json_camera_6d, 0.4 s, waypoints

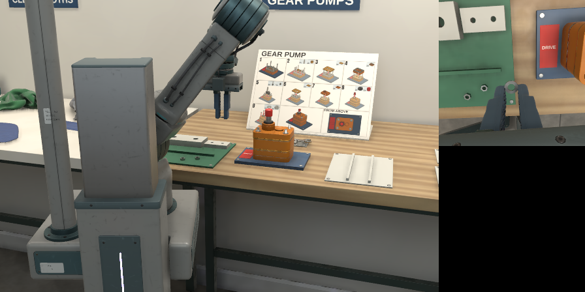R 8 -92 1460, 0 95 31, 96 9 -27, 14. Camera 492, -1 -95 -31
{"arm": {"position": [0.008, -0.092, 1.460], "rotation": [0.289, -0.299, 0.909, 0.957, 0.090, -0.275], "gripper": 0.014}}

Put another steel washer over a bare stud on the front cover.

{"arm": {"position": [0.167, -0.129, 1.438], "rotation": [0.309, -0.300, 0.903, 0.951, 0.090, -0.296], "gripper": 0.000}}
